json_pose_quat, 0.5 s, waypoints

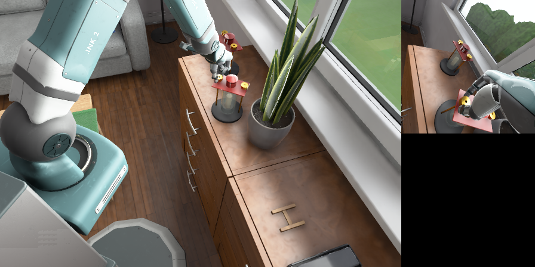R 620 -166 164, -2 0 -100, 95 -32 -2, 10, tips 14 29 125, 16 64 126, 7 43 70. Base. Camera -90 -353 810, 56 19 -80, 37 -93 3
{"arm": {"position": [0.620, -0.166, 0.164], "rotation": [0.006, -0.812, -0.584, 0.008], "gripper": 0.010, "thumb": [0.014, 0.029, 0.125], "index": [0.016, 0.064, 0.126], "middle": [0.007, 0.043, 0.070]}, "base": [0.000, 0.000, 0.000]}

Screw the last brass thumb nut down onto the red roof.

{"arm": {"position": [0.619, -0.167, 0.164], "gripper": 0.015, "thumb": [0.003, 0.026, 0.125], "index": [0.026, 0.066, 0.126], "middle": [0.007, 0.043, 0.069]}}
